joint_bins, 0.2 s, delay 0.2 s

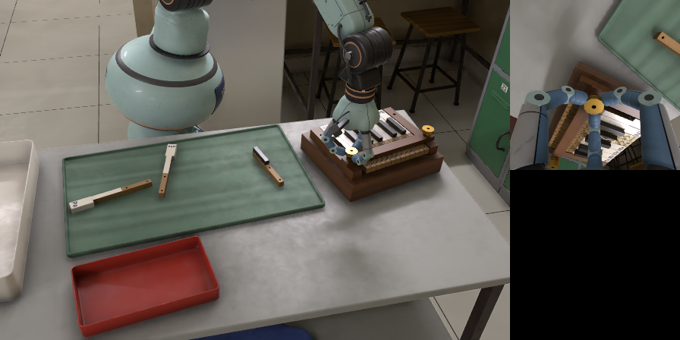R joints 48 40 81 9 53 -169, 375 -435 93, 0 0 -100, -44 90 0, 22, tips 0 -20 133, 15 9 132, -17 9 132. Torso joints 251. Base. Camera 192 -1398 818, -2 78 -63, 100 4 1

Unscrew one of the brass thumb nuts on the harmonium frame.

128 128 128 128 128 130 36 128 126 129 130 130 130 126 129 129 128 128 128 128
